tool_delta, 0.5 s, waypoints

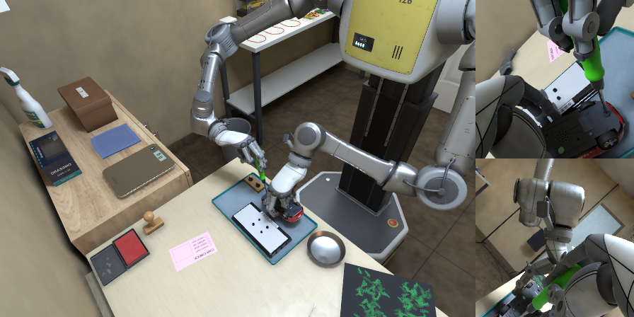R -1 654 625, 38 78 -50, 70 -59 -40, 3, tips 21 59 124, 26 79 138, 6 78 139, -11 43 71. L 77 732 535, 7 99 -9, 77 0 63, 51, tips 13 -17 134, 26 -84 135, 7 -84 135, -11 -47 60. Base. Camera 777, -6 70 71, 100 8 0

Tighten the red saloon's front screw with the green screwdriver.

R507500502504487530497t506525480i497481496m500481494r500500500 L500500500500500500486t503464490i498519496m499520494r500501500 B500500500
